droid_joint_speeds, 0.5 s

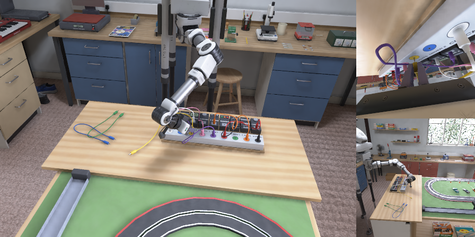R joints -28 97 124 73 74 109 3, 719 81 81, -56 50 -66, -66 -75 0, 11. Torso joints 672. Base. Camera 1761 160 890, -80 -11 -58, -15 99 2

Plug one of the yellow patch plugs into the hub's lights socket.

[0.01, -0.03, 0.01, -0.02, 0.01, -0.02, 0.00, 1.00, 0.000, 0.000, 0.000, 0.000]
